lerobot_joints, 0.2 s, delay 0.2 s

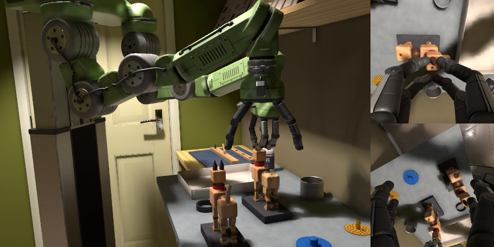R joints 4 21 77 15 118 151 -74, 598 -232 271, 0 0 -100, -99 -14 0, 126, tips 18 -74 147, 18 74 147, -18 74 147, -18 -74 147. L joints -18 16 66 27 112 155 76, 554 54 198, -9 6 -99, -57 81 10, 10, tips 19 14 145, 18 -11 146, -18 -6 146, -18 9 146. Torso joints 678. Base. Camera 710 -972 436, -36 92 -16, 93 36 -5
{"right_j1.pos": 3.8, "right_j2.pos": 21.5, "right_j3.pos": 77.5, "right_j4.pos": 15.0, "right_j5.pos": 117.5, "right_j6.pos": 150.7, "right_j7.pos": -74.4, "right_grip.pos": 100, "right_thumb_x.pos": 18.4, "right_thumb_y.pos": -73.8, "right_thumb_z.pos": 146.7, "right_index_x.pos": 18.4, "right_index_y.pos": 73.7, "right_index_z.pos": 146.7, "right_middle_x.pos": -18.4, "right_middle_y.pos": 73.7, "right_middle_z.pos": 146.7, "right_ring_x.pos": -18.4, "right_ring_y.pos": -73.7, "right_ring_z.pos": 146.7, "left_j1.pos": -17.8, "left_j2.pos": 16.3, "left_j3.pos": 66.4, "left_j4.pos": 26.8, "left_j5.pos": 111.8, "left_j6.pos": 155.0, "left_j7.pos": 76.4, "left_grip.pos": 8, "left_thumb_x.pos": 18.7, "left_thumb_y.pos": 14.2, "left_thumb_z.pos": 145.4, "left_index_x.pos": 18.4, "left_index_y.pos": -11.3, "left_index_z.pos": 145.6, "left_middle_x.pos": -18.4, "left_middle_y.pos": -5.7, "left_middle_z.pos": 146.4, "left_ring_x.pos": -18.4, "left_ring_y.pos": 8.5, "left_ring_z.pos": 146.0, "t1.pos": 678.5, "forward.pos": 0.0, "left.pos": 0.0, "turn_left.pos": 0.0}

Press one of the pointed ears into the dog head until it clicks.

{"right_j1.pos": 3.8, "right_j2.pos": 21.3, "right_j3.pos": 77.7, "right_j4.pos": 15.0, "right_j5.pos": 117.5, "right_j6.pos": 150.7, "right_j7.pos": -74.5, "right_grip.pos": 100, "right_thumb_x.pos": 18.4, "right_thumb_y.pos": -73.8, "right_thumb_z.pos": 146.7, "right_index_x.pos": 18.4, "right_index_y.pos": 73.6, "right_index_z.pos": 146.7, "right_middle_x.pos": -18.4, "right_middle_y.pos": 73.6, "right_middle_z.pos": 146.7, "right_ring_x.pos": -18.4, "right_ring_y.pos": -73.6, "right_ring_z.pos": 146.7, "left_j1.pos": -19.8, "left_j2.pos": 9.2, "left_j3.pos": 74.0, "left_j4.pos": 32.3, "left_j5.pos": 108.4, "left_j6.pos": 154.0, "left_j7.pos": 76.3, "left_grip.pos": 33, "left_thumb_x.pos": 18.7, "left_thumb_y.pos": 31.4, "left_thumb_z.pos": 146.8, "left_index_x.pos": 18.4, "left_index_y.pos": -29.0, "left_index_z.pos": 146.1, "left_middle_x.pos": -18.4, "left_middle_y.pos": -29.1, "left_middle_z.pos": 146.9, "left_ring_x.pos": -18.4, "left_ring_y.pos": 29.0, "left_ring_z.pos": 146.5, "t1.pos": 678.6, "forward.pos": 0.1, "left.pos": -0.1, "turn_left.pos": 0.0}
